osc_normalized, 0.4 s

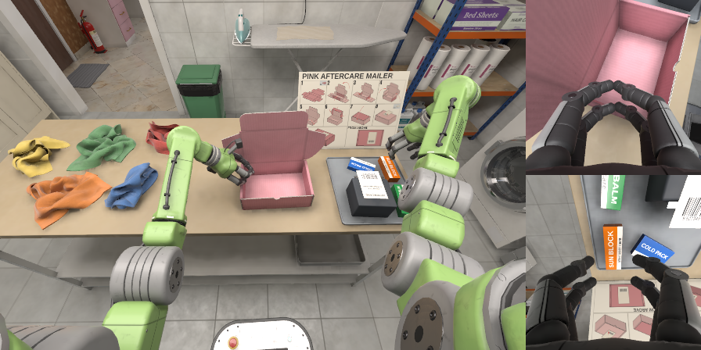R 625 -522 940, 16 -1 -99, 5 100 0, 54, tips 18 -35 147, 18 35 147, -18 35 146, -18 -35 146. L 583 23 914, 21 -58 -79, -95 -31 -2, 0, tips 18 6 146, 18 -7 146, -18 -3 142, -18 9 146. Base. Head -3 52. Camera 107 -7 1502, 62 -3 -78, -6 -100 0

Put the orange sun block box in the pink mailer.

[0.027, -0.003, 0.000, -0.009, -0.163, 0.000, 0.14, 0.000, 0.000, 0.000, 0.000, 0.000, 0.000, 0.000, 0.000, 0.000, 0.000, 0.000, 0.000, 0.000, 0.000, 0.000, 0.000, 0.000, 0.000, 1.00, 0.000, 0.000, 0.000, 0.000, 0.000, 0.000, 0.000, 0.000, 0.000, 0.000, 0.000, 0.000, 0.000, 0.000, 0.000, 0.000, 0.000]
